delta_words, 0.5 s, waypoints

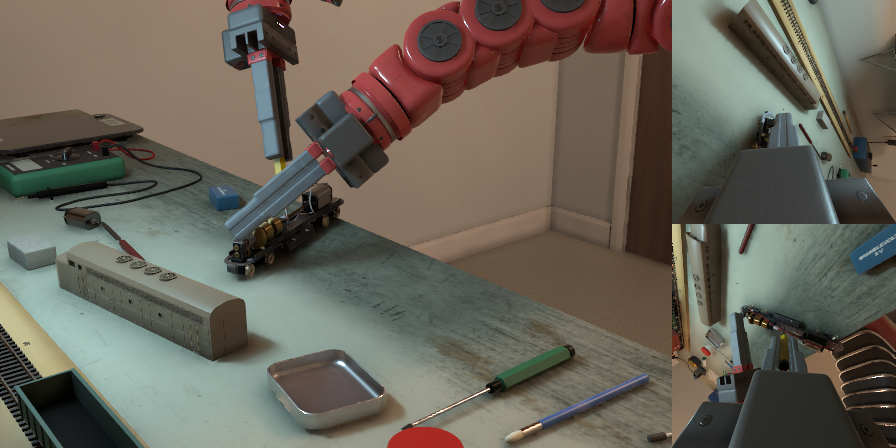R -64 201 831, 11 86 -49, 37 42 83, 10. L -91 240 711, -77 57 -28, -61 -78 11, 0. Camera 1140, -1 32 95, 100 3 0

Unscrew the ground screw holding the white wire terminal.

R left 2 up 2 away 4 tipaway 0 close 9 L down 2 away 1 tipaway 1
